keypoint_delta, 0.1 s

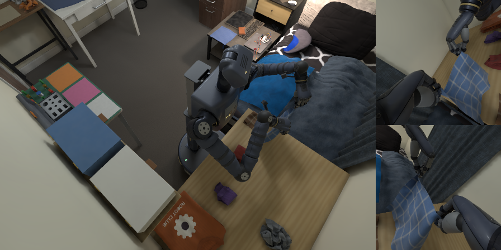R 506 1064 493, 22 97 1, 97 -22 2, 0, tips 14 46 123, 22 51 126, 5 50 125, -13 47 122, -28 49 110. L 620 1046 637, 4 98 -21, -17 22 96, 0, tips 16 -56 119, 21 -62 128, 5 -44 120, -12 -48 122, -27 -49 109. Base. Camera 1310, -3 90 44, 100 3 0

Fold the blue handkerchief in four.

R514510491494500501494501501t506529484i496479489m500490495r500500500l500501500 L512510489500500504501501504t502483490i499527489m500499501r500500500l500500500 B500500500
